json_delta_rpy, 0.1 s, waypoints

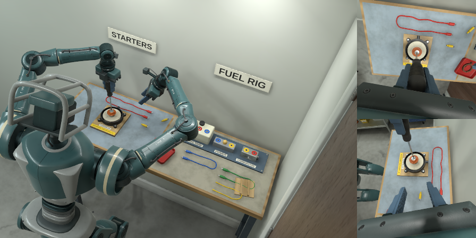R 529 -122 194, -10 56 -82, 99 17 0, 49. L 500 38 223, -1 0 -100, -21 -98 1, 29. Base. Camera -611 -584 1387, 66 16 -73, 32 -94 9

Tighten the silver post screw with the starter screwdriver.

{"right": {"position": {"x": 0.4, "y": 0.0, "z": 0.1}, "rotation": {"roll": -0.1, "pitch": 0.1, "yaw": 0.3}}, "left": {"position": {"x": 0.8, "y": -0.5, "z": 0.7}, "rotation": {"roll": -0.2, "pitch": 0.5, "yaw": 27.5}, "grip": 0.00}, "base": {"forward": 0.1, "left": 0.2, "turn_left": 0.0}}
